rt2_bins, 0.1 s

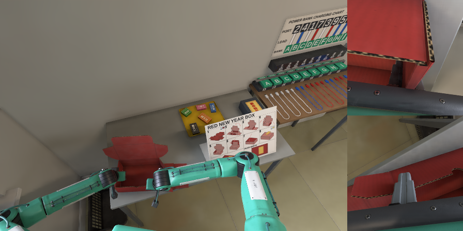R 436 70 867, 15 26 -95, 9 96 28, 0. L 557 272 822, 44 -3 -90, 9 100 1, 9. Base. Camera 101 -42 1872, 63 -3 -78, -12 -99 -5

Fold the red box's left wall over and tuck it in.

0 124 123 126 129 131 130 255 127 128 129 128 128 128 243 128 128 128
